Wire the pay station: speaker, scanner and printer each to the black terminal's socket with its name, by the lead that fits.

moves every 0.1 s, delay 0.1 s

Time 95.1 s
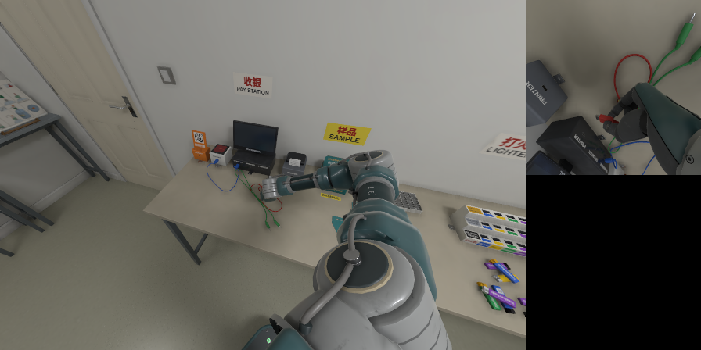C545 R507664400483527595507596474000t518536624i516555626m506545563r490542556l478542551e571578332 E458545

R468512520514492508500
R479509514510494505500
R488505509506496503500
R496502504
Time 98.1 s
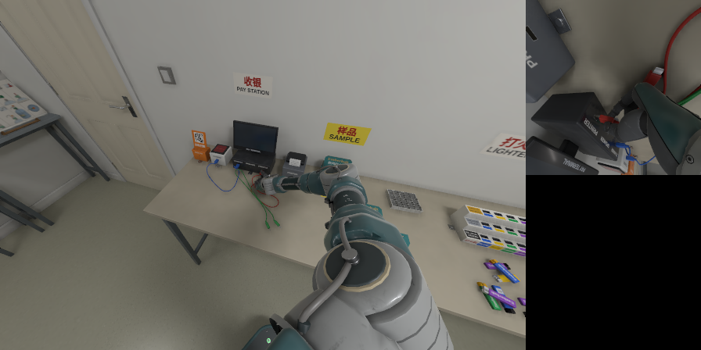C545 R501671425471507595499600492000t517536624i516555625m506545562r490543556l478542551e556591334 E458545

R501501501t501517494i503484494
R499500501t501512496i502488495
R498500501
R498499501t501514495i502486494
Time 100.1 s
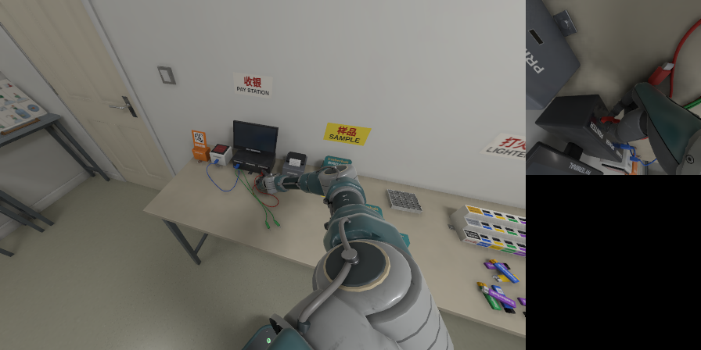C545 R503671428471507596497600492000t516536624i517555625m506545563r490543556l478542551e555591334 E458545

hold
hold
R501499499
hold
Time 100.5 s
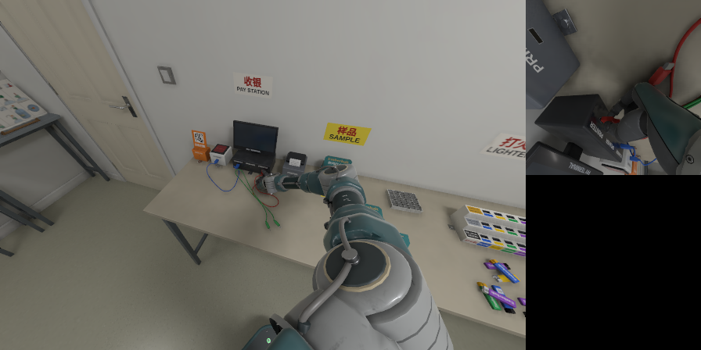C545 R503671428471507595497600492000t516536624i517555626m506545562r490543556l478542551e555591334 E458545

hold
hold
hold
hold
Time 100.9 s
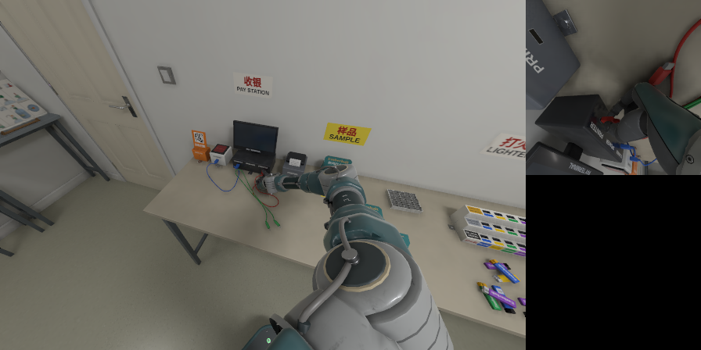C545 R503671428471507595497600492000t516536624i517555626m506545562r490543556l478542551e555591334 E458545

hold
hold
hold
hold
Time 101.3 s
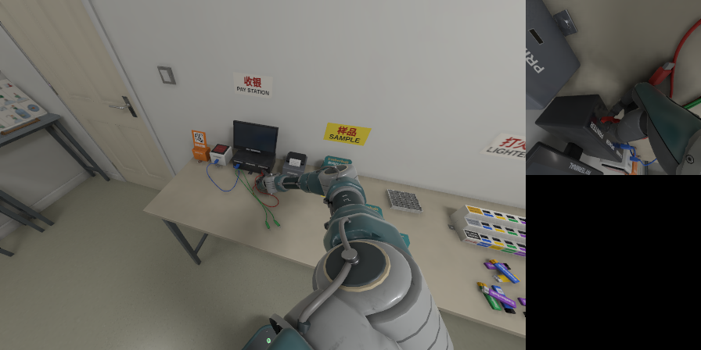C545 R503671428471507595497600492000t516536624i517555626m506545562r490543556l478542551e555591334 E458545

hold
hold
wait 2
Rt504517494
hold
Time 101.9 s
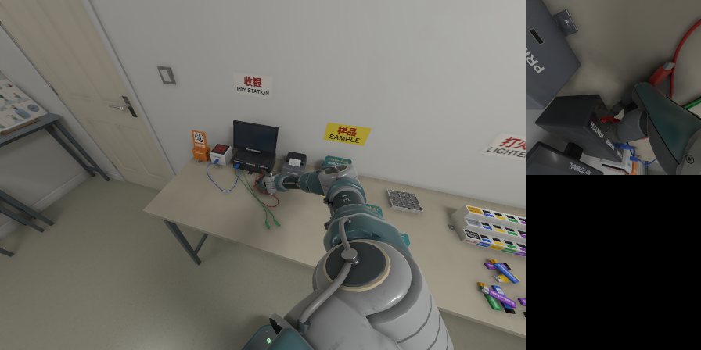C545 R503671428471507595497600492000t516536624i517555626m506545562r490543556l478542551e555591334 E458545

Rt503513496i501486495
Rt502511497i501488496
R499499499500505500500t501509498i501490497
R497498500500512499500
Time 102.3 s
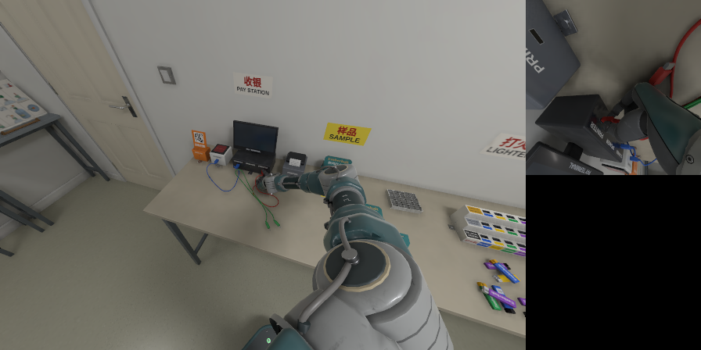C545 R503671428471507595497600492000t518536624i516555626m506545562r490543556l478542551e555591334 E458545

R495498500500516499500i501491497
R496498501500517499500t498510497
R497498501500517499500
R497498501499517499500m500500501
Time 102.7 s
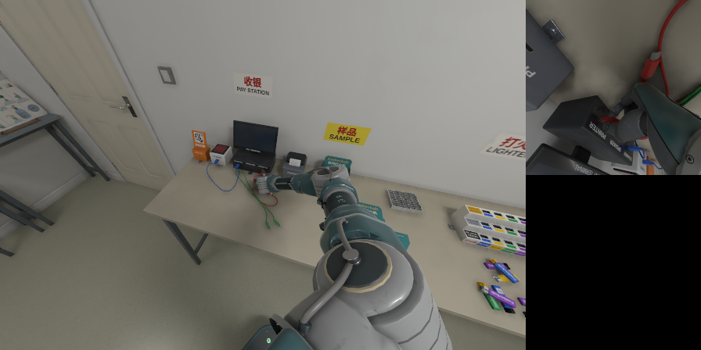C545 R502671428490508599497600492000t517535625i516555626m506545562r490543556l478542551e549593335 E458545

R497498501500513499500
Rt500509497r500500501
hold
Rm500500501
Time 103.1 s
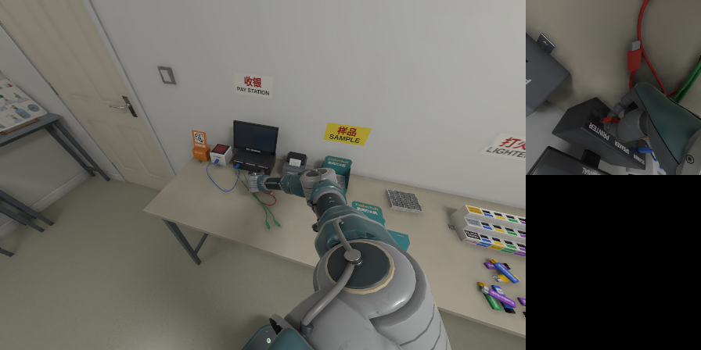C545 R502671428507508599497600492000t516536625i516555626m506545563r490543556l478542551e543595335 E458545

hold
R501498501500500501500t501516495i503484494l500499501
R501499502500500502500t502523491i504478490
R502499503i504477490
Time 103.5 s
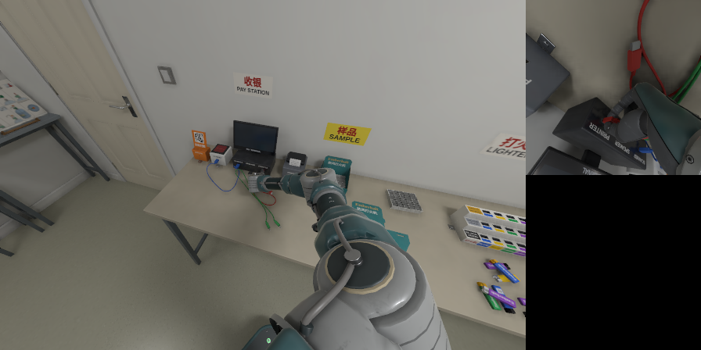C545 R502671428507508599497600492000t515536624i516555626m506545564r490543557l478541552e543595335 E458545

R503498504500501502500m500500499r500500499l500501499
R503497504501501502500
R504497505501500502500
hold
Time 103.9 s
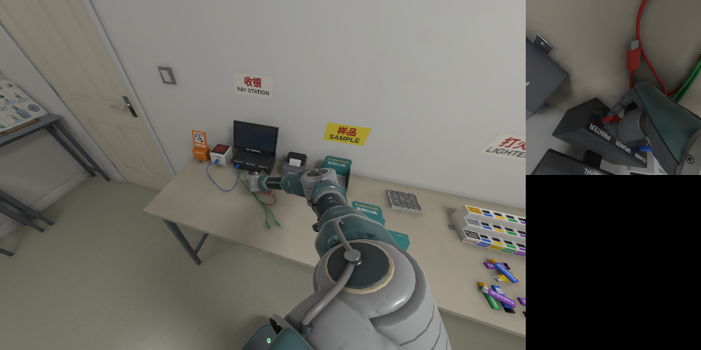C545 R502671429508509599494599492000t515537624i517555626m506545563r490543556l478542551e543596336 E458545

R504497505
hold
hold
R504496508501501501500t503526489i504472486
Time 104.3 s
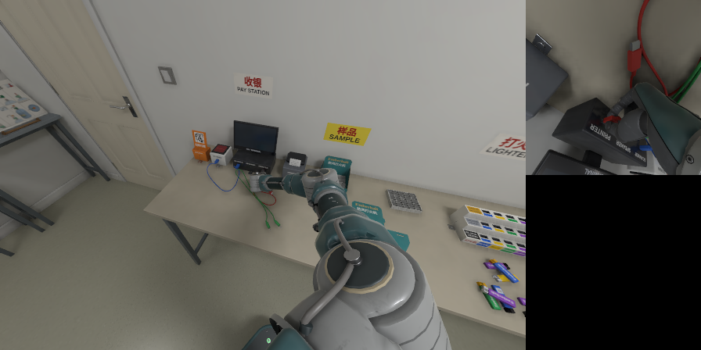C545 R503672429507509599493599492000t515538624i517556626m506545563r490543556l478542551e544595336 E458545

R505496512501501503500t506538479i508461475
R507495514501501504500t507541476i509457471
R509495516501501504500t507541475
R511494517
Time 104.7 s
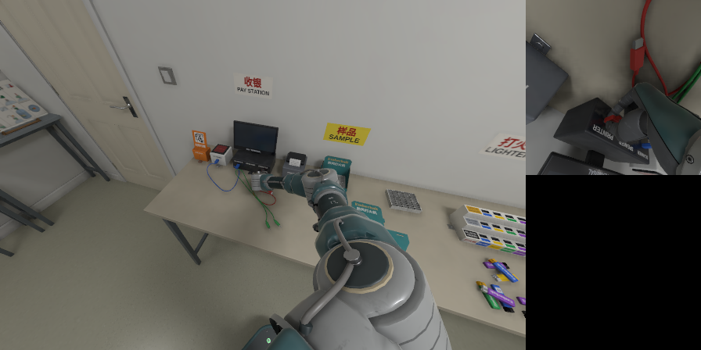C545 R503671431507509599488599492000t514539623i516556626m506545563r490543556l478542551e544596336 E458545

R513494516i510455470
R513494515
R512495514t509535479
R510495513
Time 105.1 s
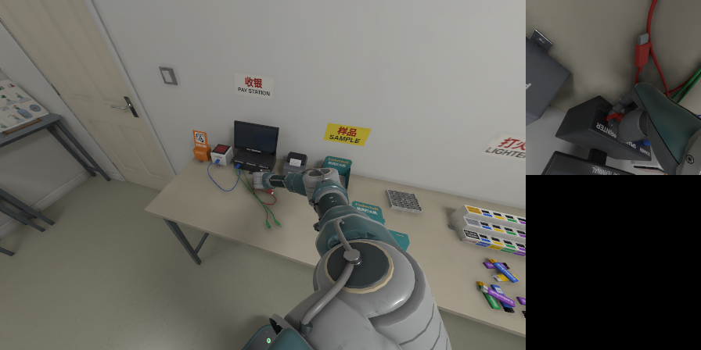C545 R505671433506509599486599492000t511544621i515560627m506546564r490543556l478542551e545595337 E458545

R508495514
R506495514
R506496515
R506497515
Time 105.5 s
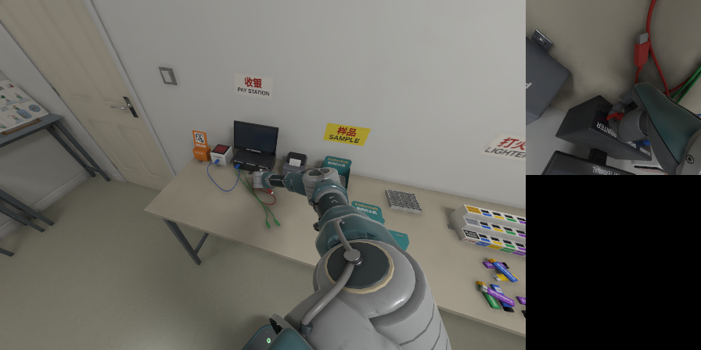C545 R504670433507510599486599491000t511545621i515561627m506546564r490543556l478542551e544595337 E458545

R507498515
R509498514
R511497514
hold
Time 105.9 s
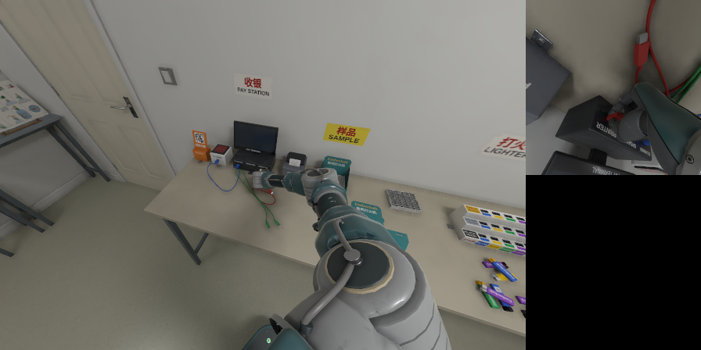C545 R504671433506510599486599491000t511545621i516561627m506546564r490543556l478542551e544595337 E458545

hold
R508497511501501498500t509531482i510453472
R507497508501501496500t508525488i508459479
R504497504502501494500t507521491i507463483
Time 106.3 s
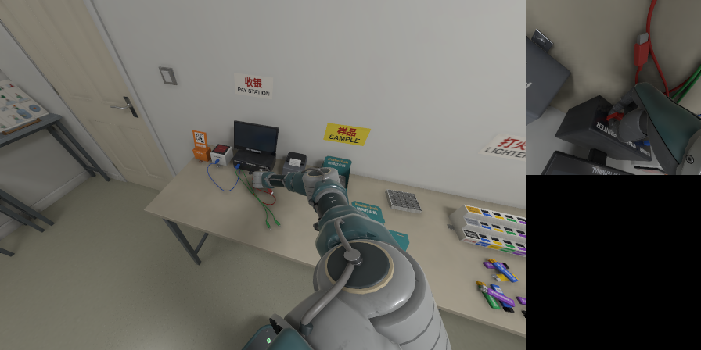C545 R504670433506510599487599491000t511545621i515561627m506545564r490543556l478542551e544595337 E458545

R502497500502501493500t506518492i506467485m500500499e494497503
R501497498501501494500t506517493i506469487
R501496497501500495500t505517494i505471488
R501496497t505515494i505472489
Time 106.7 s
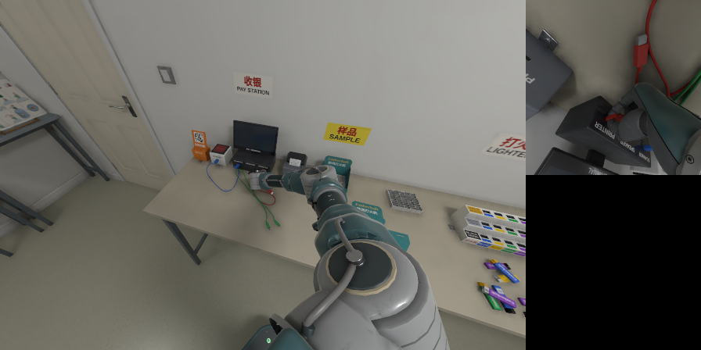C545 R503670430508509599495599491000t512542622i515560627m506545563r490543556l478542551e543594336 E458545

R502496497t505515494i505473489
Rt504515494
Rt504514495i505474490
R502497498500500499500
Rt503508497i503481493m500500502r500499502l501499501
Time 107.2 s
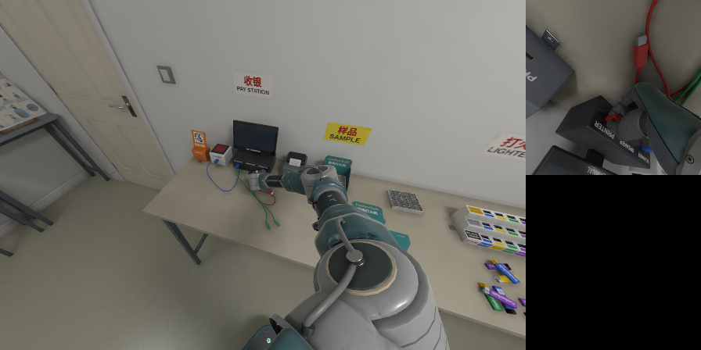C545 R503670429507508599496600492000t513542623i515560627m506545563r490543556l478542551e543594335 E458545

Rt503497500i502494497m500498507r500497504l501499503
R501497499t502489501i500502498m500499507r500498508l501498507
R501497499t502488501i500503498m500499508r500499507
R501497498i500503498m500500506
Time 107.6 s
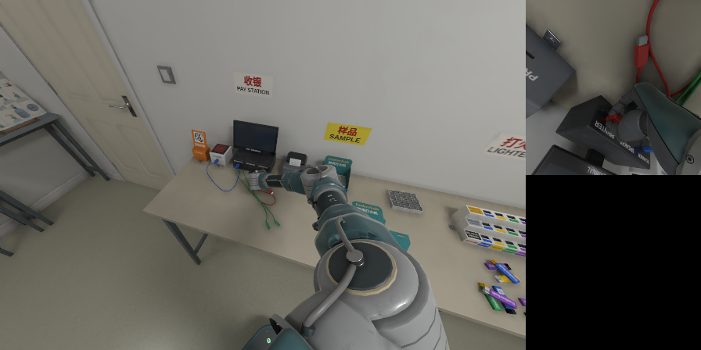C545 R504670430507509599497600492000t515538623i515562626m506544568r490540561l478540555e543593336 E458545

R502498497t500496501i500501499m500499505r500500502l500500502
R505499491i500499499m500500504
R509500483t500501500m499501504r500500501
R514497473t500501500i500498500
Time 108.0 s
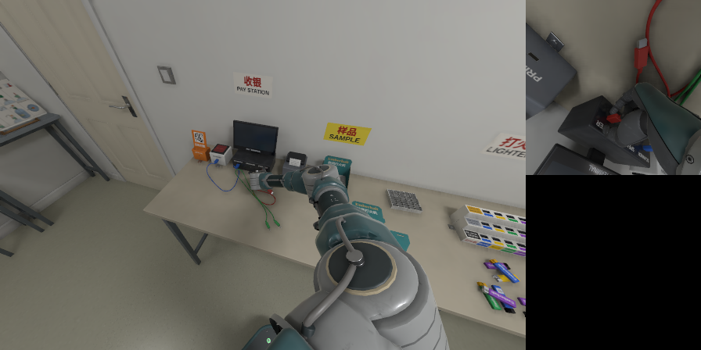C545 R504669429507509599497600492011t515529625i515566625m507543574r490540565l478540559e545593336 E458545

R516494465m500501500
R515487464i500499501m500500499
R511480467
R505470473
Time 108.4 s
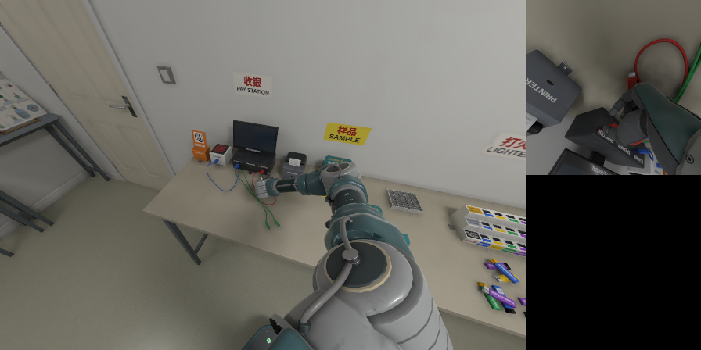C545 R510667416507509599497600491009t515530625i515564625m506544575r490540566l478540559e558589334 E458545

R499465478m500500499
R497469485
R498479490
R499489495501501500500
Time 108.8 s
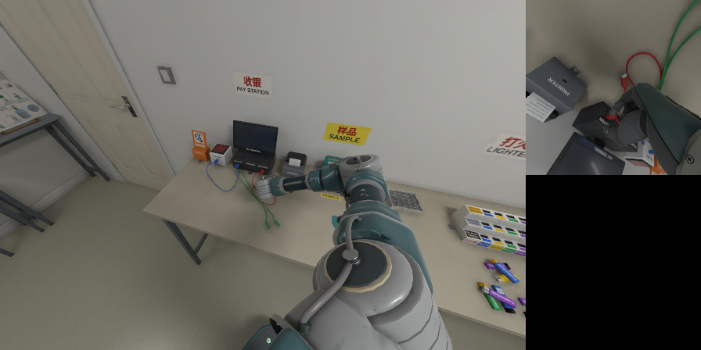C545 R511655407507509599497600491009t515530625i515564626m506544574r490540566l478540559e567581333 E458545

hold
hold
hold
B501500500
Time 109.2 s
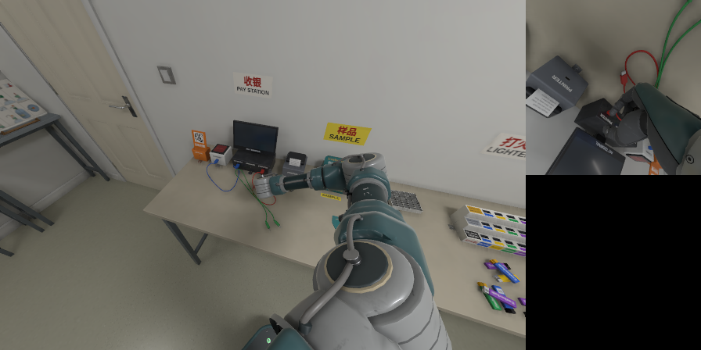C545 R511652406508508599497600492009t515530625i515564626m506544574r490540566l478540559e567581333 E458545

B504500503
B511500507
B519500512
B528500517
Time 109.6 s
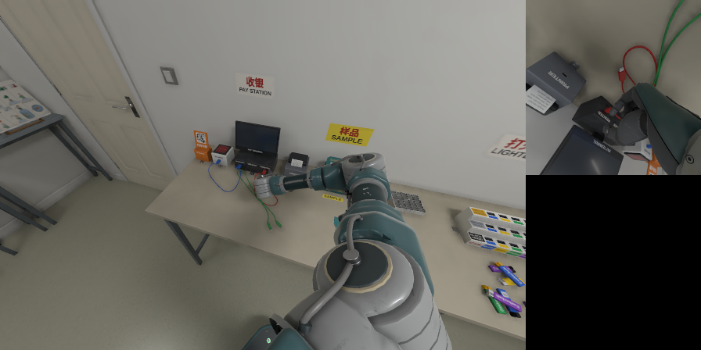C545 R510652406508508599497600492009t515530625i515564626m506544574r490540566l478540559e568581333 E457545

B535500522
B541500526
B545500529
B549500531
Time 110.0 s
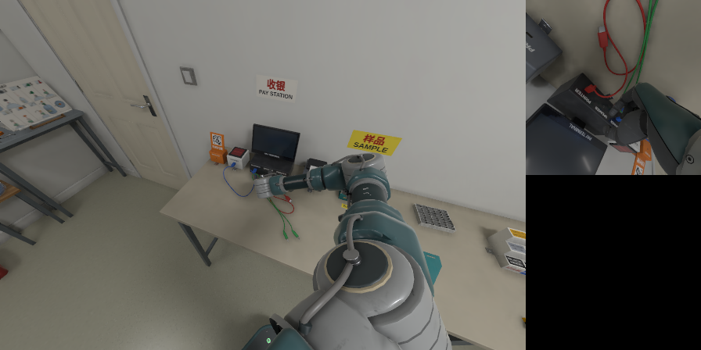C545 R511652406508508599497600492009t515530625i515564626m506544574r490540566l478540559e570581331 E458545

B552501533
B554501534
R500499498 B554501535
B554501535
